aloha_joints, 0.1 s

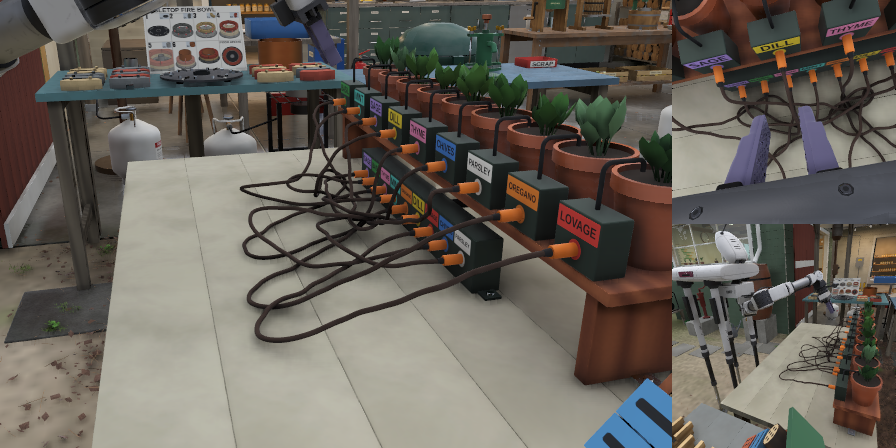R joints 43 109 -75 102 -94 86 61, 808 90 269, 48 0 -88, 1 -100 0, 27. Torso joints 587. Base. Camera 543 -944 388, 24 90 -36, 97 -26 0
[0.758, 1.895, -1.314, 1.774, -1.635, 1.502, 1.061, 0.24, 0.587, 0.000, 0.000, 0.000]

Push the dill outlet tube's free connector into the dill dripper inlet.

[0.766, 1.905, -1.294, 1.789, -1.617, 1.521, 1.070, 0.24, 0.586, 0.000, 0.000, 0.000]
